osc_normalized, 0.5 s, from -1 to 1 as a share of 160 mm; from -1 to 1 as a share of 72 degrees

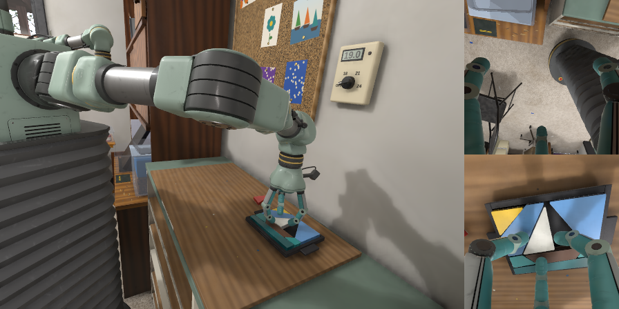R 282 -654 52, 0 0 -100, -96 -29 0, 40, tips 0 -29 147, 24 14 147, -24 14 146. L 417 175 295, 0 0 -100, 0 -100 0, 142, tips 0 82 147, 71 -41 147, -71 -41 147. Base. Camera -256 -720 374, 88 37 -29, 41 -91 8

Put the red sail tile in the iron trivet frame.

[0.300, 0.246, 0.130, 0.001, 0.000, 0.040, 0.43, 0.000, 0.000, 0.000, 0.000, 0.000, 0.000, 0.000, 0.000, 0.000, 0.000, 0.000, 0.000, 0.000, 0.000, 0.000, -1.00, 0.000, 0.000, 0.000, 0.000, 0.000, 0.000, 0.000, 0.000, 0.000, 0.000, 0.000, 0.000]
